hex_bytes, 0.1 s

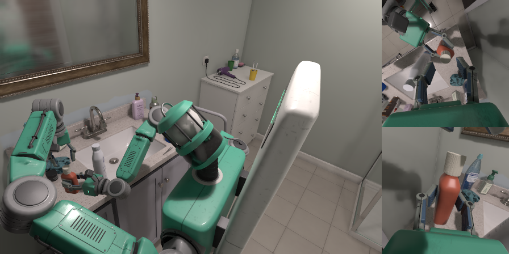R -443 702 664, -98 4 19, 19 0 98, 33. L -438 595 663, 0 100 0, -82 1 -57, 48. Base. Camera 1742, 4 53 85, 100 -7 0

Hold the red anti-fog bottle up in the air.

800800800800800800D2E8018068A480080080095D800800800
